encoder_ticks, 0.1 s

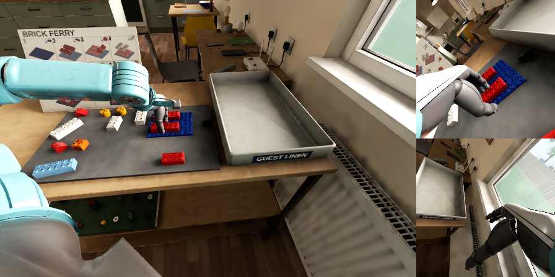R joints 145 34 -81 108 -84 100 -105, 465 -114 350, 0 0 -100, 100 0 0, 96, tips 15 -12 123, 21 106 124, 4 106 125. L joints -25 97 36 134 53 -82 91, 461 405 65, 0 0 -100, -78 -62 0, 40, tips 15 -19 124, 21 -74 125, 4 -74 125. Torso joints 173. Base. Camera 196 46 426, 58 40 -71, 56 -83 0
3703,2436,1129,3277,1096,3183,850,96,15,-12,123,21,106,124,4,106,125,1761,3149,2453,3571,2653,1113,3088,40,15,-19,124,21,-74,125,4,-74,125,173,0,0,2048

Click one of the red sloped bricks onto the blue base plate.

3703,2436,1129,3277,1096,3183,851,96,15,-12,123,21,106,124,4,106,125,1781,3115,2457,3578,2655,1083,3069,47,15,-13,124,21,-79,125,4,-80,125,173,0,0,2048
